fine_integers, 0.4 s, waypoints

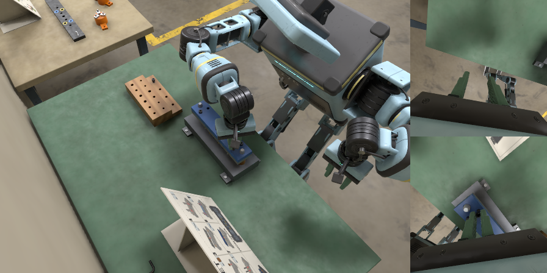R 491 43 139, 0 0 -100, 86 -52 0, 11. L 371 333 173, 0 1 -100, 0 -100 -1, 42. Base. Camera 916 437 1028, -35 -44 -82, -76 65 -3
49086,4272,13937,-27333,-15428,63,1127,37092,33310,17254,-31327,51,-61,4223,0,0,0

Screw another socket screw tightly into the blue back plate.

49098,4233,12927,-27339,-15423,67,0,37085,33301,17261,-31326,52,-62,4223,-1,-3,-1
